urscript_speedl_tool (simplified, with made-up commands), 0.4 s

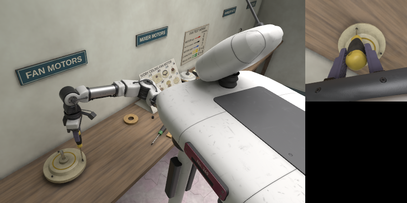R -316 691 687, -1 100 0, 15 1 -99, 33. Base. Camera 919, 3 57 82, 100 -5 0

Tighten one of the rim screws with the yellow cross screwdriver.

speedl(in_tool([0.000, 0.000, 0.000, -0.01, 0.02, 1.83]), a=5)
rq_move(200)
set_base([0.000, 0.000, 0.000])
